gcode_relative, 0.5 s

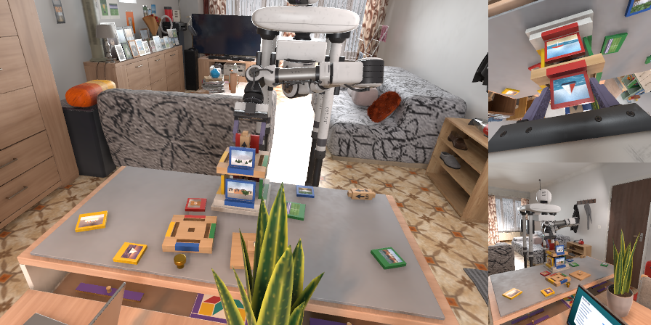R 658 -144 195, 61 0 -79, 1 100 1, 75. Base. Camera 1534 -21 568, -88 -13 -46, -17 99 3

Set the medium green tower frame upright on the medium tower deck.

G91 G1 X-10.5 Y-0.3 Z8.7 A0.0 B0.0 C0.0 S86.6
